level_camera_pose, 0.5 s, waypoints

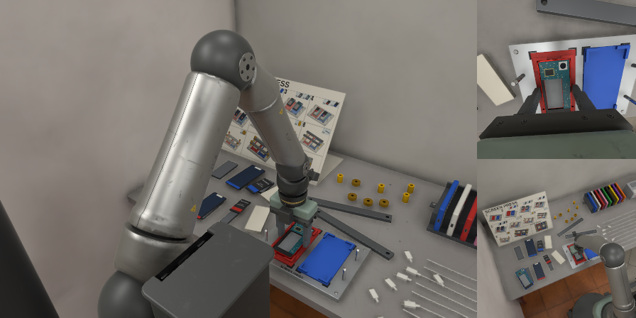R 105 723 727, 4 100 -3, 79 -4 -61, 64. Camera 757, -3 55 84, 100 5 0
R526681432504600497579496439064

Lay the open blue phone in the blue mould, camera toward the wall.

R514675440503600498580496440082
